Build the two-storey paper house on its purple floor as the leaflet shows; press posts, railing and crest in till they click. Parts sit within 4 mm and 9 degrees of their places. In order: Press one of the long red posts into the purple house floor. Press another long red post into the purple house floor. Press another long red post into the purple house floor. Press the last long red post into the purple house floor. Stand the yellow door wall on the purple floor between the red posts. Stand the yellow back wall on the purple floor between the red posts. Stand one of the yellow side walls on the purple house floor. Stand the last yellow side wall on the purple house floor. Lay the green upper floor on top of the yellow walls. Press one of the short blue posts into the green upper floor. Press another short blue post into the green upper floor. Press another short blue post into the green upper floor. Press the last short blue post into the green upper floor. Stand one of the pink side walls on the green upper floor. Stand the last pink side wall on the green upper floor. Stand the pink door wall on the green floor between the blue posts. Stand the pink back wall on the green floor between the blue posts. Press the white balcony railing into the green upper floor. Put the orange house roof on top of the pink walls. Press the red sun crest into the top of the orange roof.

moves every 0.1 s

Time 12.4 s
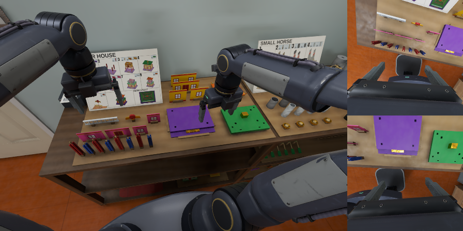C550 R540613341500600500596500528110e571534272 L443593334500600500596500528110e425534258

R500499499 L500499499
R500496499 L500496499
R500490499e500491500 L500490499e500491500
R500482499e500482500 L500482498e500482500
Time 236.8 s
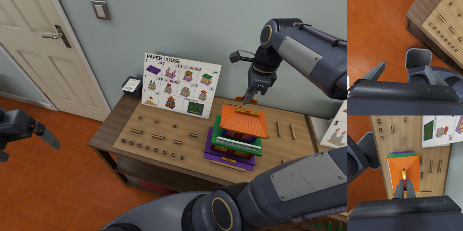C550 R568601348500600500529500596007e571534271 L409593295500600500596500529110e418536218

R522507491
R510507495
hold
hold
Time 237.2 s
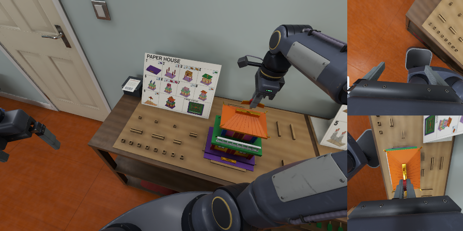C550 R572603346500600500529500596007e571534269 L409593295500600500596500529110e418536218

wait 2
R500500499
R500501500
R500503500
R499504499
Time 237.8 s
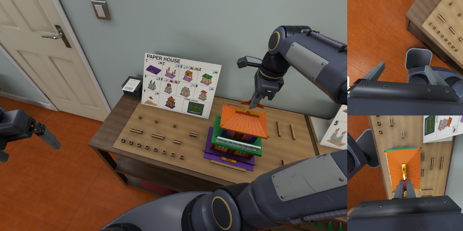C550 R572604346500600500529500596007e571534269 L409593295500600500596500529110e418536218

R500505499
R500505499
R500505499
R500505499
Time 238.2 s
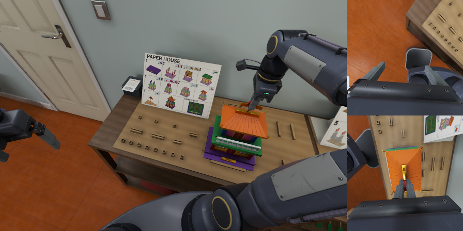C550 R572606346500600500529500596007e571534269 L409593295500600500596500529110e418536218

R500506499
R500506499
R500505499
R500505499
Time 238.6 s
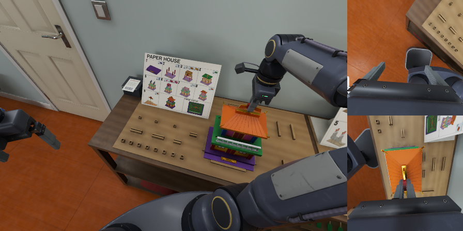C550 R572609346500600500529500596007e571534270 L409593295500600500596500529110e418536218

R500505500
R500505500
R500505499
R500506499
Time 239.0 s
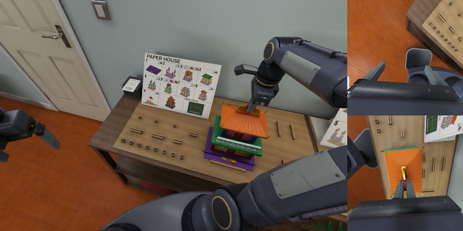C550 R572610347500600500529500596007e571534270 L409593295500600500596500529110e418536218

R500508499
R500510499
R500512499
R500514499
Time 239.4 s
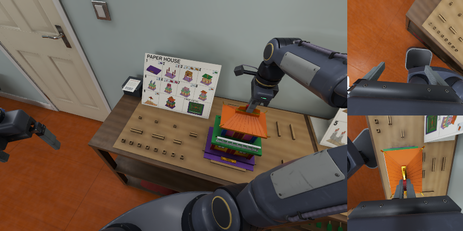C550 R572611347500600501529499596007e571534271 L409593295500600500596500529110e419536218

R501500500
hold
R500501500
hold
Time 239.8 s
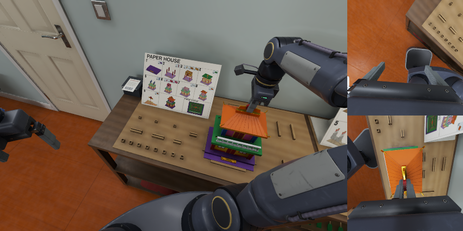C550 R572610347500600500529500596007e571534271 L409593295500600500596500529110e418536218

hold
hold
R500500499
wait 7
R500499499500500500540
R500499499500500500540
R500500499500500500540
R500500499500500500540
R500499499500500500540
R500499500500500500540
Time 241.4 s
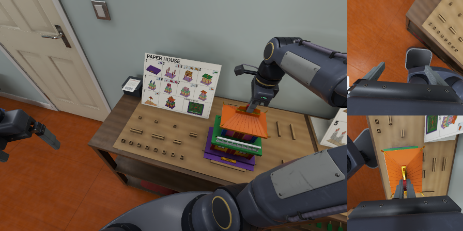C550 R572610347500600500529500596007e571534270 L409593295500600500596500529110e418536218

R500500500500500500540
R500500499500500500540
R500500499500500500527
R500499499
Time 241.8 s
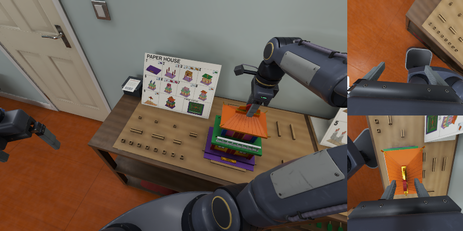C550 R572611347500600500529500596050e571534271 L409593295500600500596500529110e418536218

hold
R500493499
R500484498
R500470495
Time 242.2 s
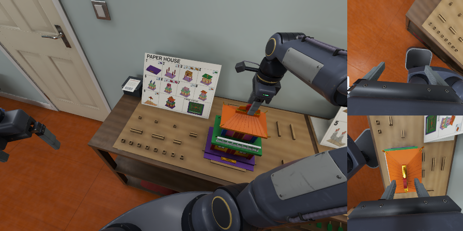C550 R572608347500600500529500596050e571534270 L409593295500600500596500529110e418536218

R500459492
R499458480
R498464464
R497475451
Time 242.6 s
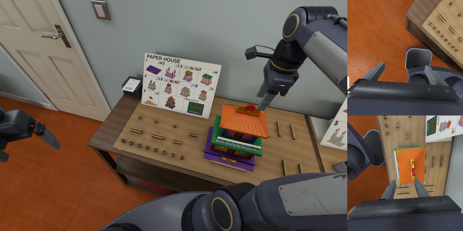C550 R571590336500600500529500596050e573535260 L409593295500600500596500529110e418536218

R496488445
R497502448
R497512453
R498517469
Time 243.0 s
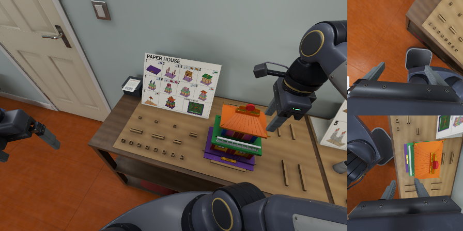C550 R570592316500600500529500596050e577541240 L409593295500600500596500529110e418536218

R498517482
R499511493
R500505497
hold
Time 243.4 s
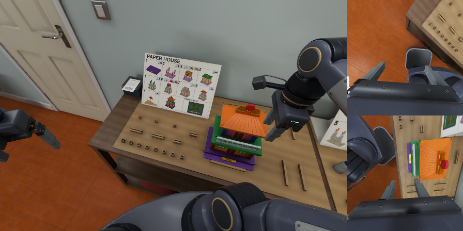C550 R570596313500600500529500596050e577543236 L409593295500600500596500529110e418536218

R500500500
hold
hold
R500500500
R500500501
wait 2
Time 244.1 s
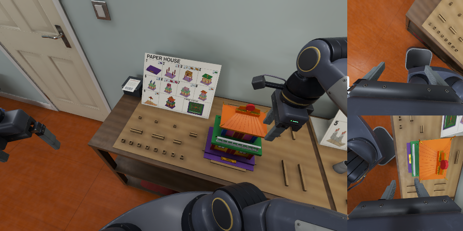C550 R570596313500600500529500596050e577542236 L409593295500600500596500529110e418536218

hold
hold
hold
hold
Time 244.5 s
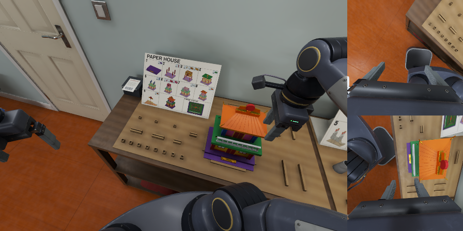C550 R570596313500600500529500596050e577542236 L409593295500600500596500529110e418536218

hold
hold
hold
hold
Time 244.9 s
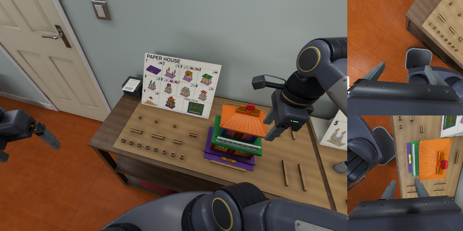C550 R570596313500600500529500596050e577542236 L409593295500600500596500529110e418536218

done
